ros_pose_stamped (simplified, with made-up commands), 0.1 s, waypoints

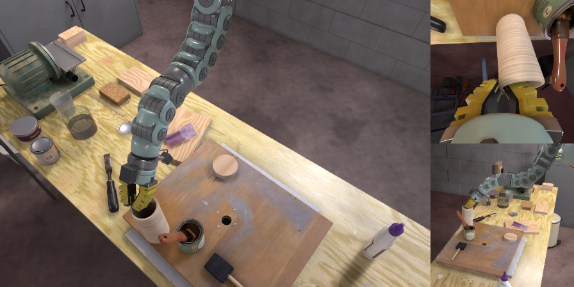R 624 310 205, 47 43 -77, -63 78 5, 4. Camera 571 688 872, -23 -55 -80, -92 40 -1
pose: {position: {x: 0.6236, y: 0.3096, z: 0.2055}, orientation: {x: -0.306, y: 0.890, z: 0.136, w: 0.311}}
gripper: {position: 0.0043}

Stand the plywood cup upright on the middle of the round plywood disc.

pose: {position: {x: 0.6250, y: 0.3106, z: 0.2230}, orientation: {x: -0.306, y: 0.889, z: 0.134, w: 0.313}}
gripper: {position: 0.0002}
